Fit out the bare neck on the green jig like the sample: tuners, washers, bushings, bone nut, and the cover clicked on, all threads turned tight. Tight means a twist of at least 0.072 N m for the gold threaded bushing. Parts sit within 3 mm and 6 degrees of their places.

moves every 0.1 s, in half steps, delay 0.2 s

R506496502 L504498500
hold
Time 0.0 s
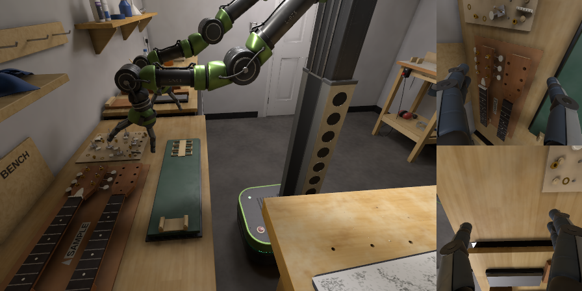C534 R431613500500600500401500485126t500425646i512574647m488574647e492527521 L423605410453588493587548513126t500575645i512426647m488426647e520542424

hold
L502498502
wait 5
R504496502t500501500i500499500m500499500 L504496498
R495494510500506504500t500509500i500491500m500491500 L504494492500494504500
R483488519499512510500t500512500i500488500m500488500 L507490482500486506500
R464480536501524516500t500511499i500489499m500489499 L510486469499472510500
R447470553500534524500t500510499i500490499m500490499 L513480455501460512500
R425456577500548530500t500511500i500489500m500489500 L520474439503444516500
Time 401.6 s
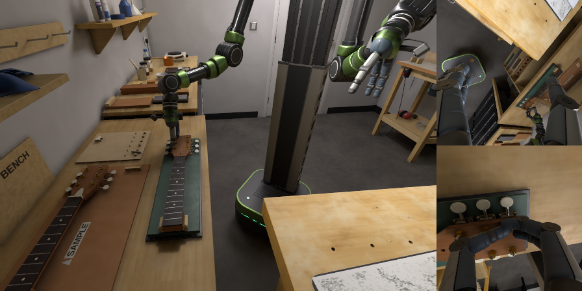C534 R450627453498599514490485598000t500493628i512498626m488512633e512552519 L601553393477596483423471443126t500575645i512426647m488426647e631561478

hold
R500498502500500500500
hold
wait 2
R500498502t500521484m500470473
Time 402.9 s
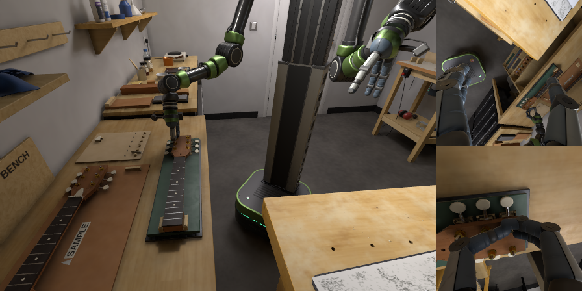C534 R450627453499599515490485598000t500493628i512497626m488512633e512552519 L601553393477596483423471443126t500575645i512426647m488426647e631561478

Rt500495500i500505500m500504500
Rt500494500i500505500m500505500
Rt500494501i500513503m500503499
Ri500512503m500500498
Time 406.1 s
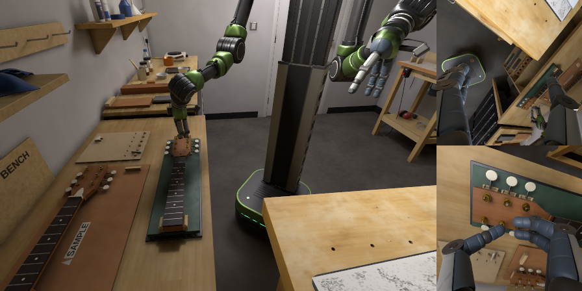C534 R460617441501600504557502418012t500485629i512514630m488514631e513542497 L601553393477596483423471443126t500575645i512426647m488426647e631561478

R514498493497368482500
R515500491491366483500
R513502491489366483500
R511504489487366485500
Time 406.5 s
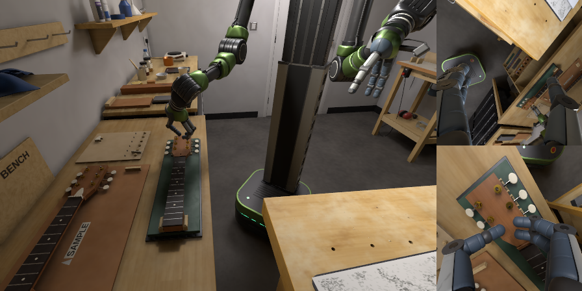C534 R463617439508599511597495474012t500485629i512514630m488514631e518548504 L601553394477596483423471443126t500575645i512426647m488426647e631561479

R511506489485368489500
R509514491485386491500
R506526494486412493500
R504530496492444494500
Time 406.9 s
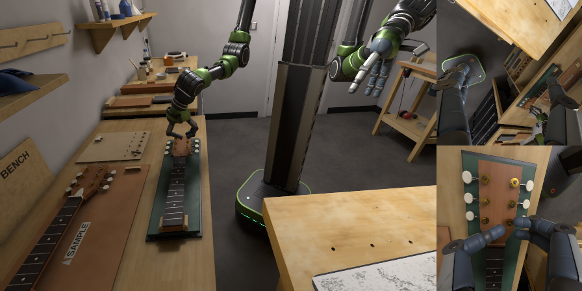C534 R464617437509599511592487538012t500485629i512514630m488514631e520552511 L601553393477596483423471443126t500575645i512426647m488426647e631561478

R502530500498470496500
R500522500
R500514500502496498500
hold
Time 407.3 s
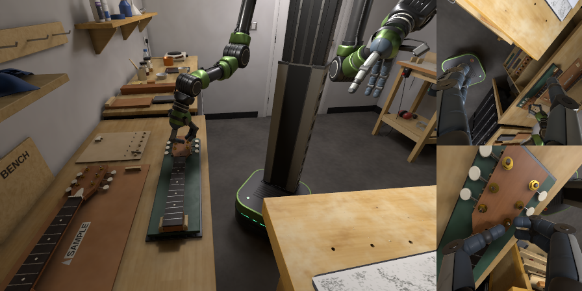C534 R465622436508599510569487571012t500485629i512514630m488514631e520553514 L601553394477596483423471443126t500575645i512426647m488426647e631561478

hold
hold
hold
hold
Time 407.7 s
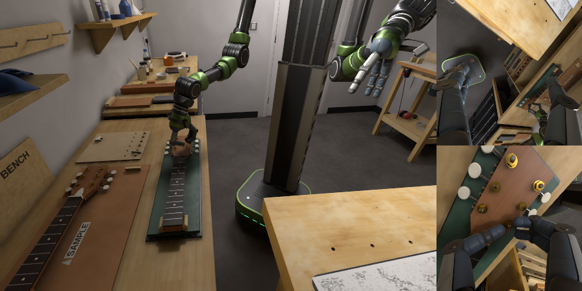C534 R465624436509599511568486572012t500485629i512514630m488514631e520553514 L601553393477596483423471443126t500575645i512426647m488426647e631561478

R502506504498500500500
R502512506
R502516506
R502514504t500504500i500496500m500495499
R500510504t500505500i500495500
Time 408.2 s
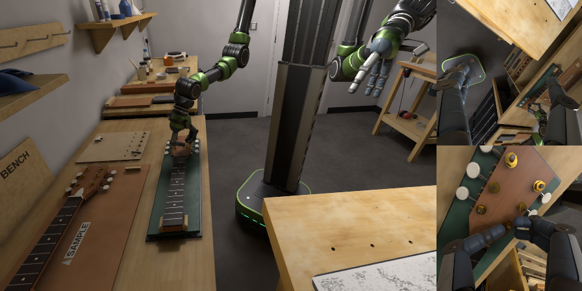C534 R465625436509599510568486572012t500485629i512514630m488514631e520553514 L601553393477596483423471443126t500575645i512426647m488426647e631561478

R500506502500502500500t500505500m500495500
Rt500505500i500495500m500495500
R502500502500508498500t500505500i500495500m500495500
R504500504500532498500t500499500i500495500m500495500
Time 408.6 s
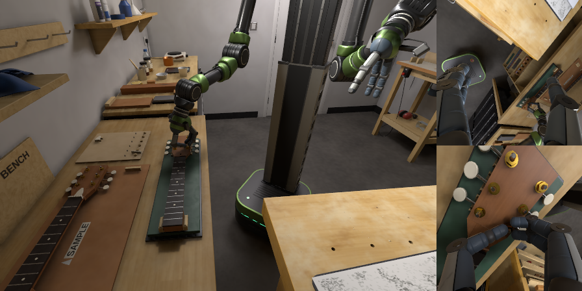C534 R465626436509599510569486572001t500490630i512509630m488509630e520553514 L601553393477596483423471443126t500575645i512426647m488426647e631561478

R506502506500562498500t500502498i500500499m500499499
R508502506500598500500t500505496i500500499m500497498
R508502506500624500500t500509495i500498498m500496497
R510502505500640500500t500508495
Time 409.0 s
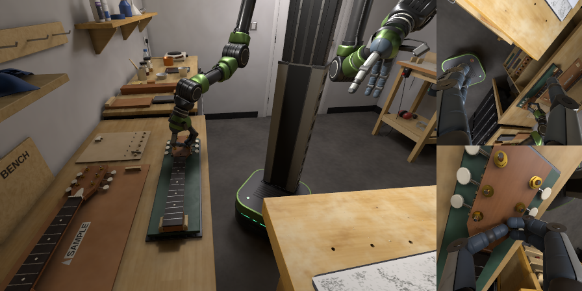C534 R466626436513599507585485551000t500490630i512506630m488508630e520552513 L601553393477596483423471443126t500575645i512426647m488426647e631561478

R510502503500648502500
R510502501502650502500t500507496
R508500499502650502500
R506500496502650500500
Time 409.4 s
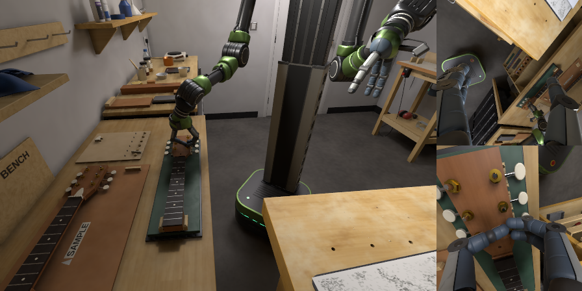C534 R467627437515599497598485488000t500491629i512504628m488509630e519551510 L601553394477596483423471443126t500575645i512426647m488426647e631561478

R506500494502650500500
R504500494502650500500
R502500494502650498500
R500500494502650498500
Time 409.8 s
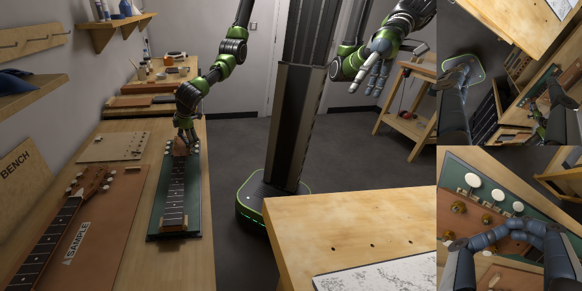C534 R468627436508599487559485420000t500491629i512504628m488509630e516546502 L601553394477596483423471443126t500575645i512426647m488426647e631561478

R498500494502650498500
R496500494502650498500
R496500496502652496500
R494500498500652496500
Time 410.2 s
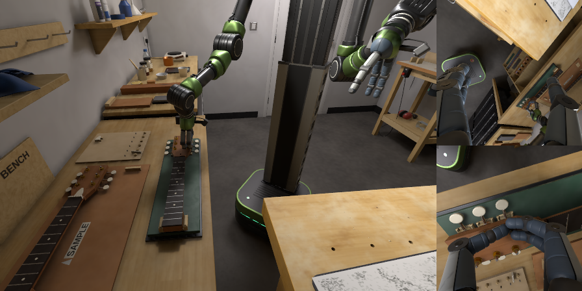C534 R468627434495599485473485405000t500492629i512504628m488509630e509539494 L601553393477596483423471443126t500575645i512426647m488426647e631561478

R492500499500652496500
R492500501500650498500
R492500503500650498500
R492500505498650498500
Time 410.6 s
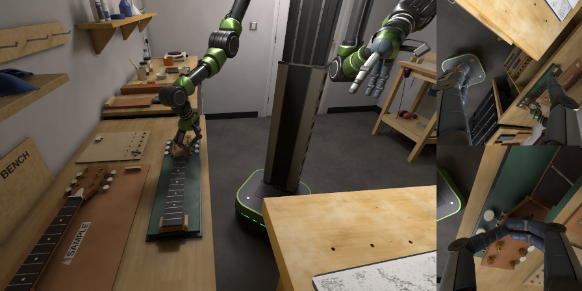C534 R467627433487599493412485455000t500492629i512504628m488509630e505538495 L601553393477596483423471443126t500575645i512426647m488426647e631561478

R492500505498652498500
R494500508498652498500
R494502508498652498500
R495502510498650498500
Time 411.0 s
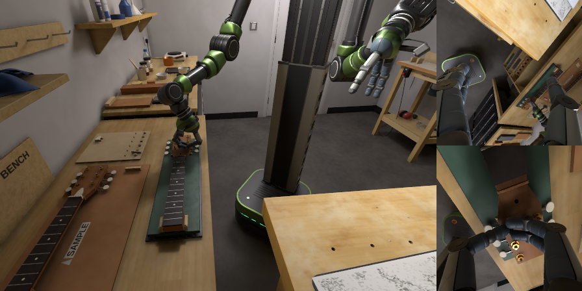C534 R465627433485599504404485523000t500492629i512504628m488509630e506542500 L601553393477596483423471443126t500575645i512426647m488426647e631561478

R497502512496650498500
R499502512496648500500
R501502512498644500500
R501502510498624500500
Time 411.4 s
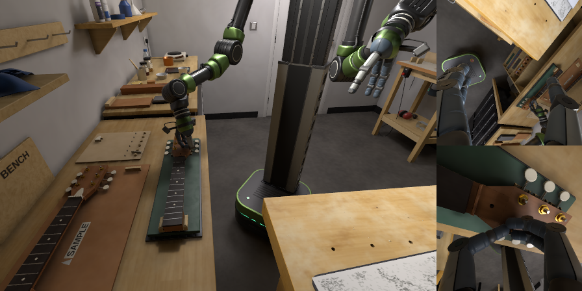C534 R464627434494599514460485590000t500491629i512504628m488509630e513549509 L601553393477596483423471443126t500575645i512426647m488426647e631561478

R503502508498598500500t500504498m500495498
R504502506498562500500t500502499m500498499
R504500504498528502500t500499500i500501500m500501500
R504500502500480502500t500498500i500503500m500503500
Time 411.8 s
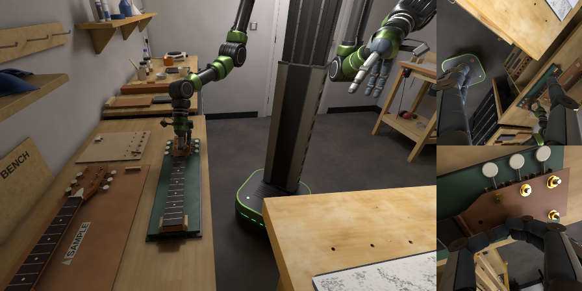C534 R464627435503599514517486598000t500491629i512504628m488509630e517552513 L601553393477596483423471443126t500575645i512426647m488426647e631561478

R502498502500436502500t500497499i500504500m500504500
R502498498500394500500t500496499i500505500m500505500
R504498496500366500500t500495500i500507501m500503500
R504498492498350500500i500506502
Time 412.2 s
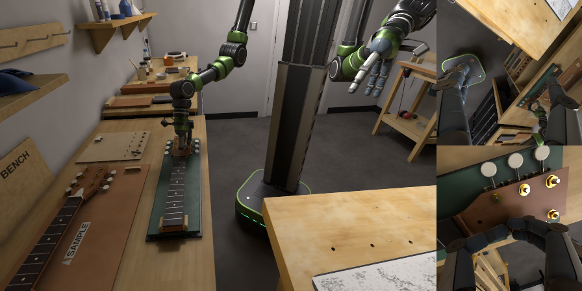C534 R465627436499599515495485599005t500488628i512507628m488513630e516551512 L601553393477596483423471443126t500575645i512426647m488426647e631561478

R504498492498342500500t500497501
R506496492498340498500t500499501
R508496495498338498500t500500501i500501501
R510496497498340498500t500501500
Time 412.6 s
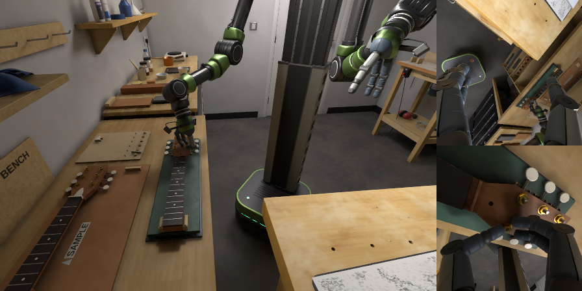C534 R465627434488599509423485562013t500484629i512513630m488514630e510546506 L601553393477596483423471443126t500575645i512426647m488426647e631561478

R510496499500340498500
R512496503500340498500
R512496505502338498500
R512498507502338498500
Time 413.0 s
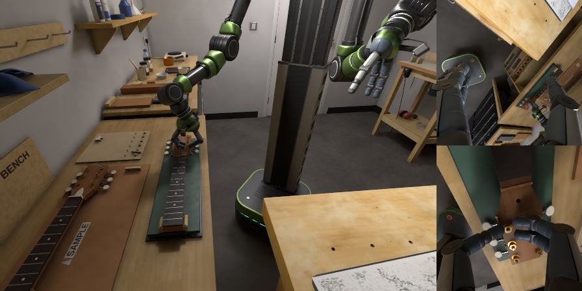C534 R466627434485599498402485492012t500484630i512513631m488514630e506541500 L601553393477596483423471443126t500575645i512426647m488426647e631561478

R510498507502340498500
R507498508502340500500
R505496510502340500500
R505498512502340500500
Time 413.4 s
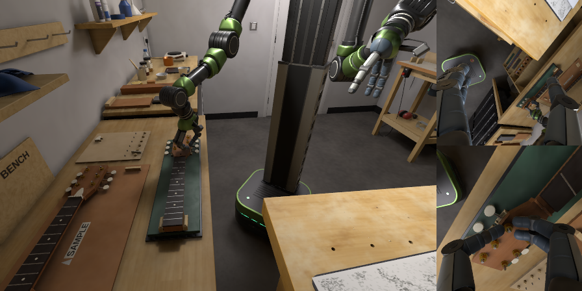C534 R467627434492599488444485419012t500485629i512513631m488514630e506537494 L601553393477596483423471443126t500575645i512426647m488426647e631561479

R503498512502340500500
R499498512502338500500
R497498512500338502500
R495498512500338502500
